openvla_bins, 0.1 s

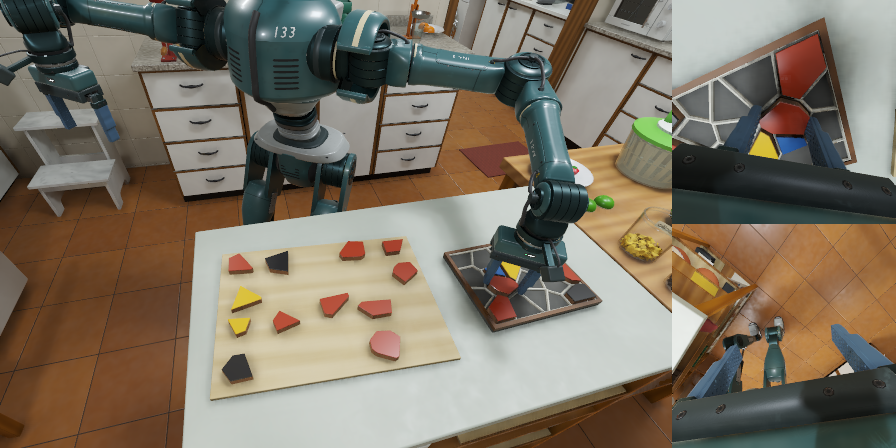R -511 -198 691, -4 72 69, -93 -29 24, 110. L 337 116 663, -5 72 69, -94 -27 22, 55. Base. Camera 1441, 5 -72 -69

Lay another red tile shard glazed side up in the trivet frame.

128 128 128 128 128 128 255 128 128 128 128 128 128 162 128 128 128
